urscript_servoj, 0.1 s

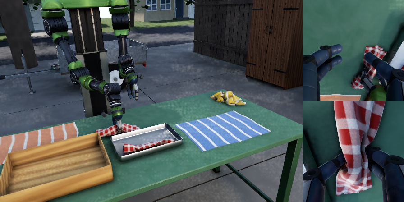R joints -23 30 63 -14 -63 -154, 645 0 25, -12 0 -99, -99 0 12, 19, tips 0 -19 146, 12 17 147, -12 17 146. L joints -14 0 124 -16 -78 -161, 517 148 152, 14 0 -99, 98 14 14, 40, tips 0 29 146, 12 -28 147, -12 -28 146. Torso joints 638. Base. Camera 1791 -231 673, -86 33 -39, 38 92 -5
servoj([-0.4032, 0.5221, 1.1082, -0.2467, -1.0983, -2.6889]) # right
rq_move(217) # right
set_thumb([0.000, -0.019, 0.146]) # right
set_index([0.012, 0.017, 0.147]) # right
set_middle([-0.012, 0.017, 0.146]) # right
servoj([-0.2422, 0.0019, 2.1623, -0.2707, -1.3661, -2.8104]) # left
rq_move(174) # left
set_thumb([0.000, 0.029, 0.146]) # left
set_index([0.012, -0.028, 0.147]) # left
set_middle([-0.012, -0.028, 0.146]) # left
set_torso([0.638])
set_base([0.000, 0.000, 0.0000])

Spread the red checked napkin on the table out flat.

servoj([-0.4067, 0.5124, 1.1260, -0.2517, -1.0976, -2.6849]) # right
rq_move(198) # right
set_thumb([0.000, -0.025, 0.146]) # right
set_index([0.012, 0.024, 0.147]) # right
set_middle([-0.012, 0.024, 0.146]) # right
rq_move(175) # left
set_thumb([0.000, 0.029, 0.145]) # left
set_index([0.012, -0.027, 0.147]) # left
set_middle([-0.012, -0.028, 0.147]) # left
